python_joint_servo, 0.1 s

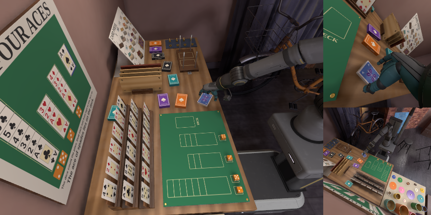R joints 7 19 -19 117 -30 11 34, 465 -217 869, -8 -12 -99, 85 -53 -1, 48, tips 13 -2 104, 13 81 106, 5 36 62. Torso joints 494. Base. Camera 702 379 1524, 0 -64 -77, -100 5 -4
arm.servo_j([0.130, 0.328, -0.332, 2.045, -0.528, 0.186, 0.588])
arm.gripper.move(0.048)
arm.move_thumb(0.013, -0.002, 0.104)
arm.move_index(0.013, 0.081, 0.106)
arm.move_middle(0.005, 0.036, 0.062)
torso.move(0.494)
base.move(0.000, 0.000, 0.000)

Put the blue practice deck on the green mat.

arm.servo_j([0.323, 0.344, -0.195, 2.011, -0.424, 0.165, 0.463])
arm.move_thumb(0.013, -0.001, 0.104)
arm.move_index(0.013, 0.080, 0.105)
arm.move_middle(0.005, 0.036, 0.063)
